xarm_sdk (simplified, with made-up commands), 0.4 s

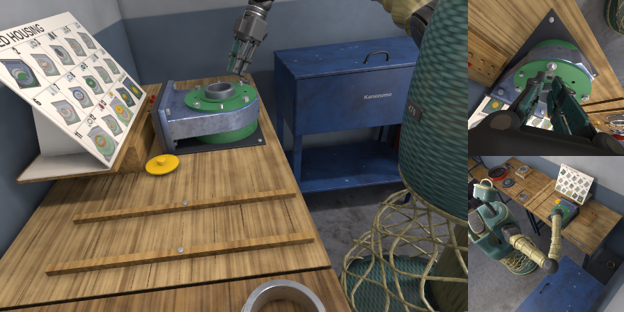R 591 -291 1013, 39 32 -86, -65 76 -1, 16. Base. Camera 481 559 1266, 14 -82 -55, -99 -11 -9
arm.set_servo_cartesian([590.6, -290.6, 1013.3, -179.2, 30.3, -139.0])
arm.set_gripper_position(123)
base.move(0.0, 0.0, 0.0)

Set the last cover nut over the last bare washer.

arm.set_servo_cartesian([590.7, -289.7, 1007.6, -179.5, 30.5, -139.0])
arm.set_gripper_position(75)
base.move(-0.1, 0.0, 0.0)
